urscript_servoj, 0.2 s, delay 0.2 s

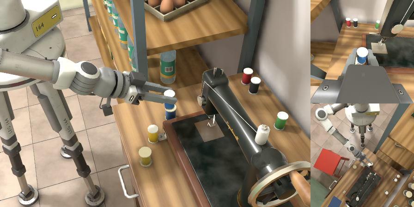R joints 65 77 62 114 5 0 -94, 571 30 124, 60 62 -50, 72 -69 0, 28. Torso joints 299. Camera 883 -551 801, -36 58 -73, 87 50 -3
servoj([1.1347, 1.3491, 1.0867, 1.9972, 0.0881, -0.0006, -1.6464])
rq_move(164)
set_torso([0.299])

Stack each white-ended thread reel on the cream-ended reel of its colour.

servoj([1.1120, 1.3983, 1.0806, 2.0390, 0.0659, -0.0821, -1.6505])
rq_move(254)
